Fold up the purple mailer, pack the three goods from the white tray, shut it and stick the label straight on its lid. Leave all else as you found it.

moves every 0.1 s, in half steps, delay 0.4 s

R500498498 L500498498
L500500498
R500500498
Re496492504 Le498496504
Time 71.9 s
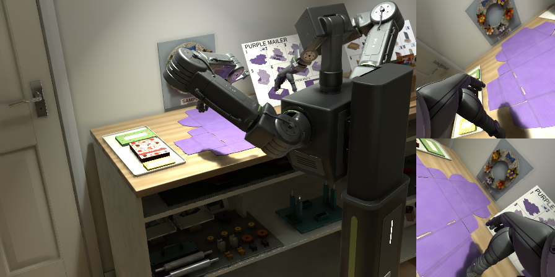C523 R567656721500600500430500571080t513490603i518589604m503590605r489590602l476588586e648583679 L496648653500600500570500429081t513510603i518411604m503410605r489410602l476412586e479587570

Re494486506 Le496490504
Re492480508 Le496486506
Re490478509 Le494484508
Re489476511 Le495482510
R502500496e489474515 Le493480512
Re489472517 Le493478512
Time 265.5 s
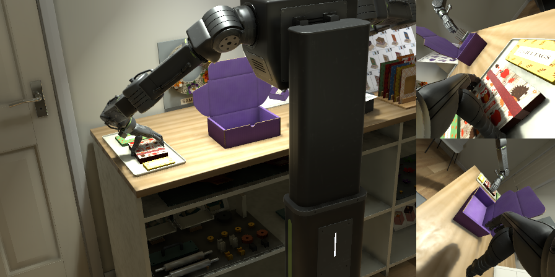C523 R573647703496598517402500479080t513492604i518586605m504587605r489587602l477586587e656577667 L432684659500599515408506461081t514517599i517404599m503405602r489404599l476409583e446608592

Lt496474507i500517505m501513502
hold
L500496498
Lt497474507r500505502
hold
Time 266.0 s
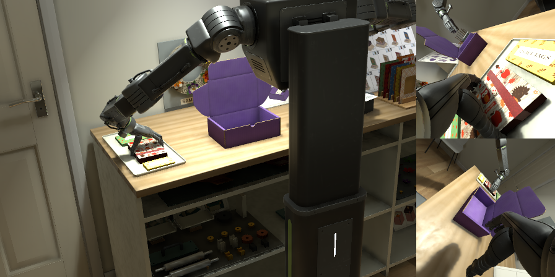C523 R573647703496598517402500479080t513492604i518586605m504587605r489587602l477586587e656577667 L432684660500599515408506461081t513519599i517405600m504406602r490406599l476409583e446608592

hold
L502496498
L502492498
L502490498t498474507m500513502r500506502
L502488498
L502488498
L502486498
Lt499474507m501514502
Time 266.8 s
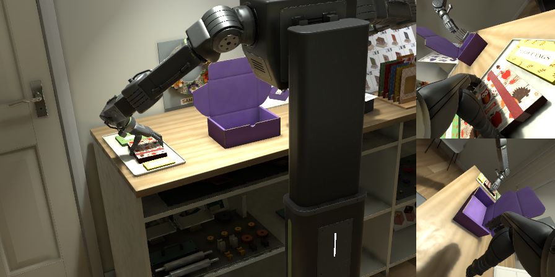C523 R573647703496598517402500479080t513492604i518586605m504587605r489587602l477586587e656577667 L432684659500599515408506461081t512519599i518405600m504406602r490405599l476409583e445608591

hold
hold
hold
L502476498
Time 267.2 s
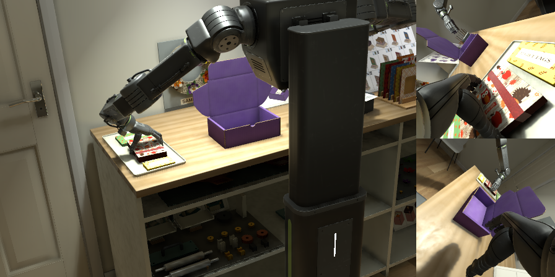C523 R573647703496598517402500479080t513492604i518586605m504587605r489587602l477586587e656577667 L432682659500599515408506461081t512519599i518405600m503406603r490405599l476409583e444607590

L504456496e479478479
L508444496
L514444493t500475507i499517504r500507503
L530446496502492498500
L548448497502484496500
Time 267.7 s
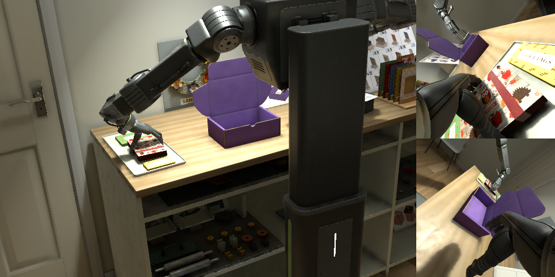C523 R573647703496598517402500479080t513492604i518586605m504587605r489587602l477586587e656577667 L432680660500599515408506461081t513519599i518406600m504406603r490406599l476409583e443606588

L574452500504470494500r500508503
L596456501504460492500
L610462502504452492500
L614470502504450494500t497474507r501506502
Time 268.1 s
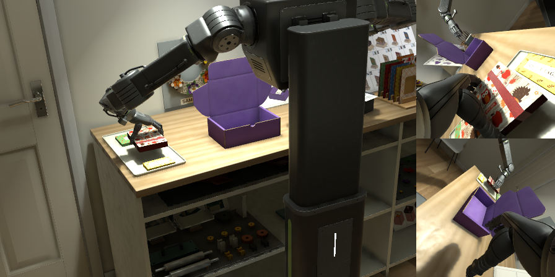C523 R573647703496598517402500479080t513492604i518586605m504587605r489587602l477586587e656577667 L435671659499599515409506459081t514520599i517406600m504407603r490406600l476409583e439601581

L616478502506446494500
L620482504508442494500r501505501
L625484507508440492500
L627486513510438491500
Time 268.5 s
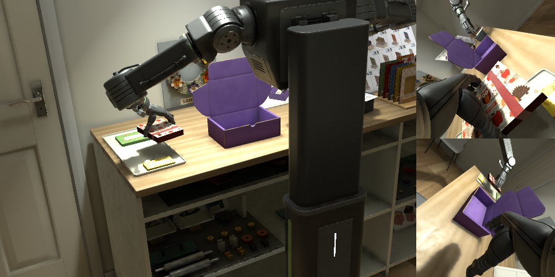C523 R573647703496598517402500479080t513492604i518586605m504587605r489587602l477586587e656577667 L450664660498599516422509439081t515520599i517406600m504407603r489407601l476409583e437597570

L621488522510436495500t496474507m500514502r500508503
L612490528510432497500
L608492534510430499500
L604494541510428499500t496474507r501505501
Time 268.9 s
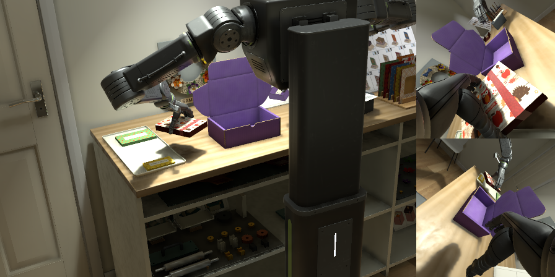C523 R573647703496598517402500479080t513492604i518586605m504587605r489587602l477586587e656577668 L471662661495598517446512416081t515520599i517406600m504407603r490406600l476409583e439601566

L601496547508432500500r501504501
L597498551508438500500
L595500555506444502500m501515502r501508503e660560572
L591502559504448502500
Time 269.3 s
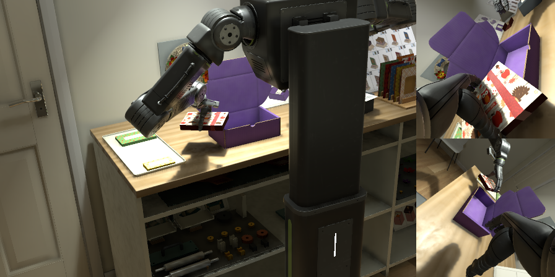C523 R573647703496598517402500479080t513492604i518586605m504587605r489587602l477586587e656577668 L490660666490597520482518403081t514520599i517406600m503407603r489406601l476409583e461625568

L585502560502456502500
L577506556500464502500i500517504r500504501
L565516553498476500500
L552528545496486498500e547490564
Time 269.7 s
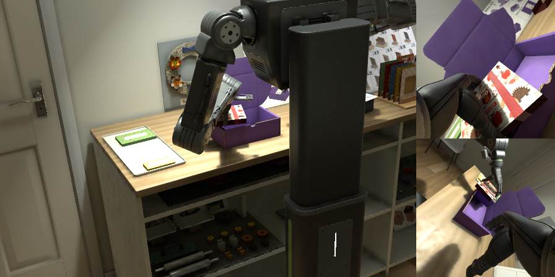C523 R573647703496598517402500479080t513492604i518586605m504587605r489587602l477586587e656577668 L506660675483597519518522404081t513520599i517406600m504407603r490406600l476409583e489638578

L534542532492494496500r500507502e519490551
L517554521488498495500e498490542
L505566512484500493500e490492535
L500572506483500491500e488492531
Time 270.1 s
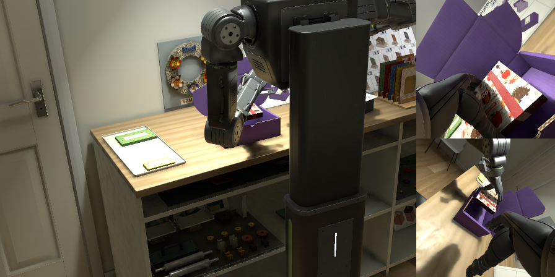C523 R574647703496598517402500479080t513492604i518586605m504587605r489587602l477586587e656577668 L519662685479597515538522410081t513520599i518406600m504407603r490406600l476409583e505638590

L498566502486500493500e489492525
L498556500488500495500e489492521
L498540498492500496500e491494517
L498530498
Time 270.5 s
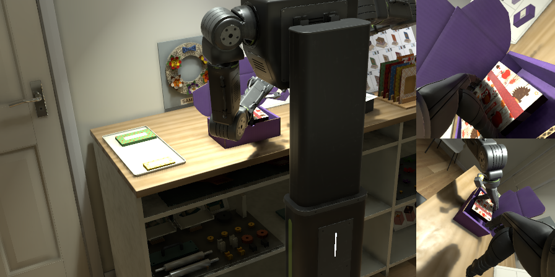C523 R573647703496598517402500479080t513492604i518586605m504587605r489587602l477586587e656577668 L522672689482598507540514409081t513520599i518406600m504407603r490406600l476409583e505637597

L498516498498500498500
hold
hold
hold
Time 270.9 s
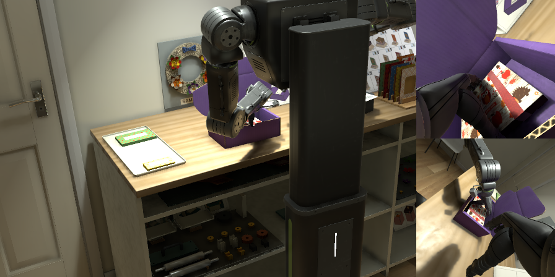C523 R573647703496598517402500479080t513492604i518586605m504587605r489587602l477586587e656577668 L522682689484599500540507409081t513520599i518406600m504407603r490406600l476409583e503636600

hold
hold
L498498496
Lt498474507i500518505r500508502
hold
L498498498
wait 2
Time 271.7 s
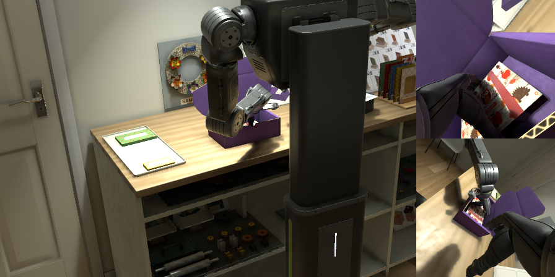C523 R573647703496598517402500479080t513492604i518586605m504587605r489587602l477586587e656577668 L522684689485599500540506409081t513520599i518406600m504407603r490406600l476409583e503636600

L498498498500502500500t500485506i500509503m500508501r500504501
Lt499500500i500500501m500500501r500500501
Lt500501499i500499499m500499499r500499499l500499499
L500500496t499500499i500499499m500499499r500499499l500498498
Lt499501499i500499499m500498498r500498498l500497498
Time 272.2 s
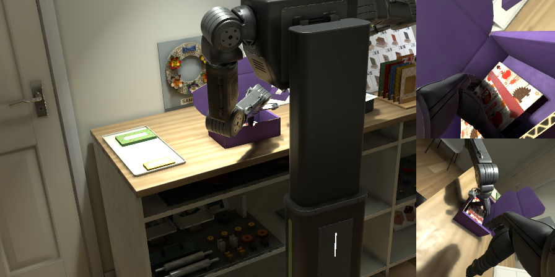C523 R573647703496598517402500479080t513492604i518586605m504587605r489587602l477586587e656577668 L522684689485599500540506409081t514520599i518406600m504407603r490406600l476409583e503636600

L500498496t499502498i500498498m500498498r500498498
L500494496t498503498i500498498m500497498r500497498
L500490496t499503497i500498498l500497497
L500482496t500501499m500497498r500496498l500496497
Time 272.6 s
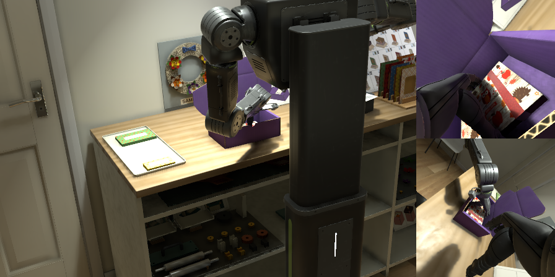C523 R573647703496598517402500479080t513492604i518586605m504587605r489587602l477586587e656577668 L522684689485599500540506408081t514522597i518403599m504404602r490404599l477409583e503636600

L500472494t500498500i500499500m500497497r500497498l500496496
L500448494t500497502i500500501
L500424494i500500501r500499499l500497497
L497402490506500502500m500499500e525506485
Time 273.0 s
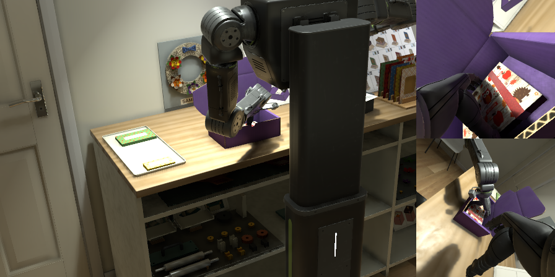C523 R573647703496598517402500479080t513492604i518586605m504587605r489587602l477586587e656577668 L522683689485599500540506408081t513526594i518400596m504401600r490401597l477405581e503636599

L491396480510500505500i500499500e552510463
L470410464512502505500e539514444
L445432447510506505500e508516429
L412458433506514504500e460514418
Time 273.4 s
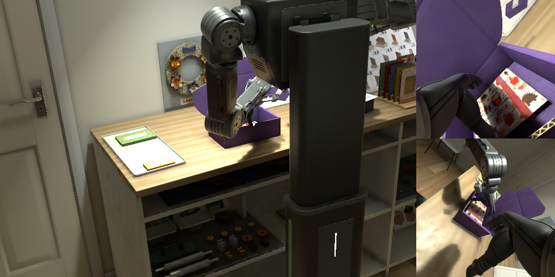C523 R573647703496598517402500479080t513492604i518586605m504587605r489587602l477586587e656577668 L522671688485599501539507408081t513523596i518400597m504399598r490398595l477403579e503636598

L388476422502516502500e423510410
L369490417498514502500
L364496419496508500500
L362498425494502500500
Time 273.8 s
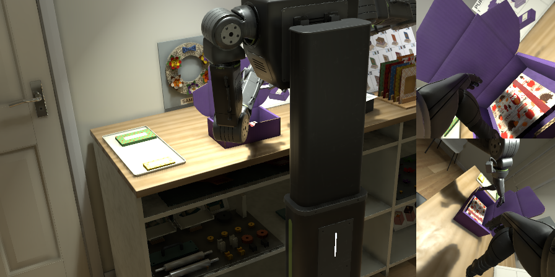C523 R574647703496598517402500479080t513492604i518586605m504587605r489587602l477586587e656577668 L515658681483598508536513408081t513523596i518399597m504398598r490398595l477403579e506639587

L361498437494500498500
L362498457492498498500
L363500479492496498500e405464481
L358506505492492498500e410464509
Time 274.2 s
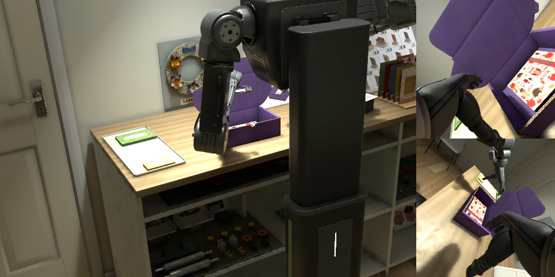C523 R573647703496598517402500479080t513492604i518586605m504587605r489587602l477586587e656577668 L492657668484598507530512405081t513523596i518399597m504398598r490398595l477403579e489638572

L351512526492488498500
L350514544494486498500
L357516556496486498500
L369516563498486500500
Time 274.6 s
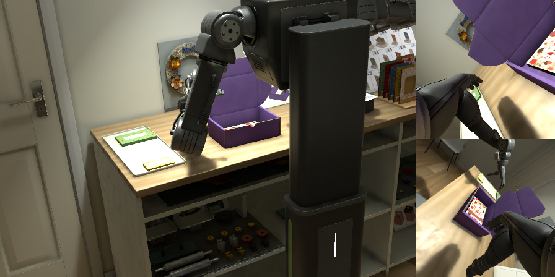C523 R573647703496598517402500479080t513492604i518586605m504587605r489587602l477586587e656577668 L468658663485599502532507405081t513523596i518399597m504398598r490398595l477403579e474632567

L381516564500488500500
L391516566500488502500
L397516567500490502500
L406518571502490502500
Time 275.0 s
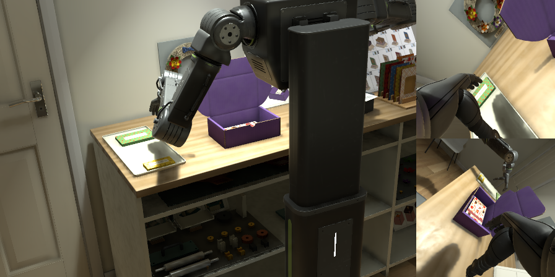C523 R573647703496598517402500479080t513492604i518586605m504587605r489587602l477586587e656577668 L444661672486599497539503408081t513523596i518399597m504398598r490398595l477403579e465628577

L415518569502492502500
L444514549
L473506525
hold
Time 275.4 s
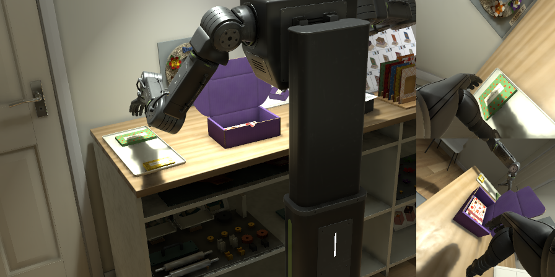C523 R573647703496598517402500479080t513492604i518586605m504587605r489587602l477586587e656577667 L425664683487599496545502411081t513523596i518399597m504398598r490398595l477403579e461623592

hold
hold
hold
hold
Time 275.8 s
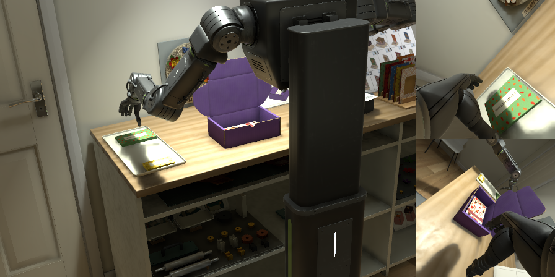C523 R573647703496598517402500479080t513492604i518586605m504587605r489587602l477586587e656577667 L418666690487599496547503412081t513523596i518399597m504398598r490398595l477403579e460620600

hold
L502500500
hold
hold
